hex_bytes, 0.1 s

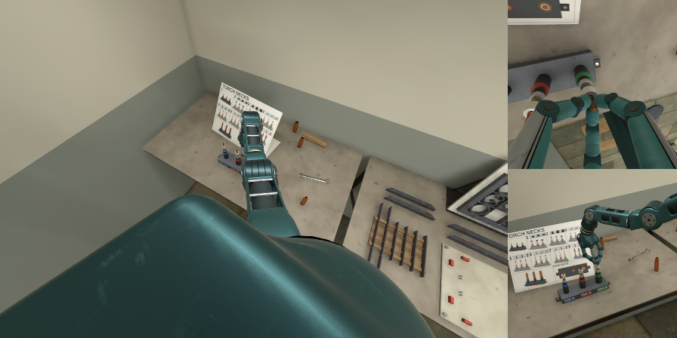R -15 712 514, 10 96 -25, 33 -27 -90, 6, tips 0 -11 152, 10 6 153, -10 6 153. Base. Camera 867, 0 85 53, 100 0 0

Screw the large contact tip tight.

800800800804846708F318008008008008008007FD80E801800800800
